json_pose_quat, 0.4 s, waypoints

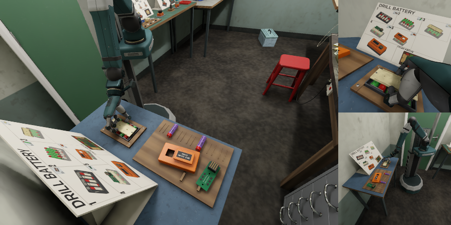R 79 -585 22, 34 -34 -88, -47 -87 15, 25, tips 17 20 106, 16 75 108, 6 45 63. Base. Camera 330 -980 522, -8 69 -72, 100 3 -8
{"arm": {"position": [0.079, -0.585, 0.022], "rotation": [0.131, 0.943, -0.222, 0.209], "gripper": 0.025, "thumb": [0.017, 0.020, 0.106], "index": [0.016, 0.075, 0.108], "middle": [0.006, 0.045, 0.063]}, "base": [0.000, 0.000, 0.000]}

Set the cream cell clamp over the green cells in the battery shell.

{"arm": {"position": [0.079, -0.586, 0.021], "rotation": [0.133, 0.942, -0.225, 0.210], "gripper": 0.032, "thumb": [0.016, 0.015, 0.109], "index": [0.015, 0.080, 0.110]}, "base": [0.000, 0.000, 0.001]}
